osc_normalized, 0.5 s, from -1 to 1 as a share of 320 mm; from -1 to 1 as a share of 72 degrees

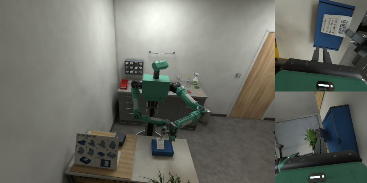R 517 100 997, 91 -33 -23, -22 7 -97, 0. L 613 174 1056, 1 0 -100, -100 -4 -1, 14. Base. Camera 1514 -89 2122, -87 -8 -49, -10 99 2

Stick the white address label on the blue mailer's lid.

[0.003, -0.004, -0.035, 0.000, 0.000, 0.000, 1.00, 0.001, -0.001, 0.000, 0.000, 0.000, 0.000, 0.74, 0.000, 0.000, 0.000]
